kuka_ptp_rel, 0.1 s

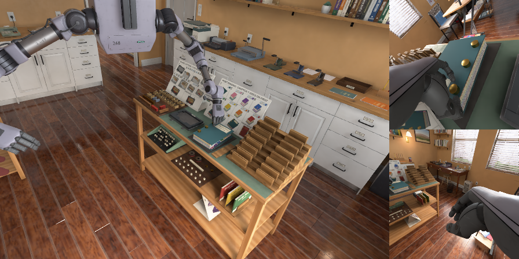R joints 5 65 81 117 -77 -41, 419 -479 307, -19 49 -85, 81 57 15, 14, tips 15 32 125, 22 62 125, 5 61 126, -11 40 66, -27 37 60. L joints -39 49 98 71 -23 -37, 250 479 50, -1 0 -100, -92 39 1, 21, tips 15 -22 108, 23 -72 109, 5 -44 70, -11 -41 62, -27 -37 57. Torso joints 628. Base. Camera 1257 -332 867, -69 45 -56, 50 86 8

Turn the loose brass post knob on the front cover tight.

R: GRIP(13.9)
L: PTP_REL {A1 -0.35, A2 -2.90, A3 0.00, A4 -13.88, A5 0.38, A6 15.47}
L: GRIP(19.1)
